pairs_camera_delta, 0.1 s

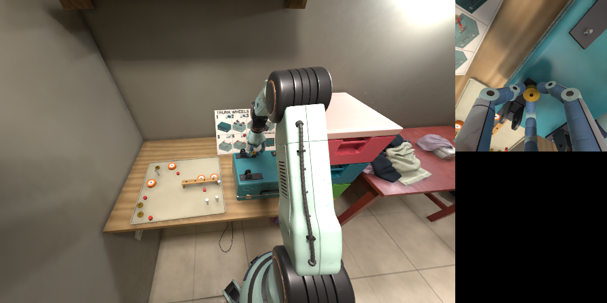R 140 6 824, 1 72 69, 25 67 -70, 22, tips 0 -19 146, 17 9 146, -17 9 146. Base. Camera 757, 0 -72 -69

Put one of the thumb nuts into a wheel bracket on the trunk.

position x=+0 y=-2 z=-2 rotation rx=-0.3 ry=-8.2 rz=-7.2 grip=+6 thumb thumb_x=+0 thumb_y=-4 thumb_z=+0 index index_x=+4 index_y=+1 index_z=+0 middle middle_x=-4 middle_y=+2 middle_z=+0
